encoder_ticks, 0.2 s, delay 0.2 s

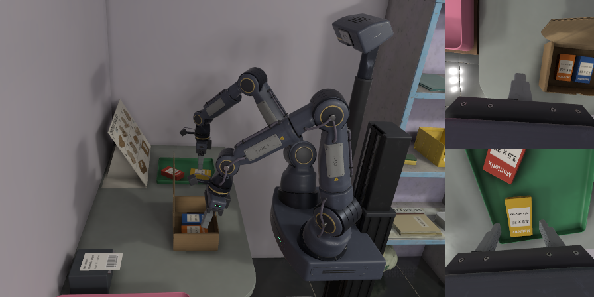R joints 2 36 -42 92 10 47 -36, 431 -456 77, 0 0 -100, -10 -99 0, 73. L joints -52 25 -45 111 -8 39 16, 454 147 182, 26 0 -97, 1 -100 0, 0. Torso joints 506. Base. Camera 552 1126 908, -12 -90 -43, -99 10 7
2073,2455,1568,3100,2161,2587,1638,73,1454,2336,1541,3316,1961,2491,2226,0,506,0,0,2048

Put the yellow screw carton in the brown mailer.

2102,2488,1591,3109,2178,2543,1625,73,1454,2336,1541,3315,1961,2491,2226,0,506,0,0,2048
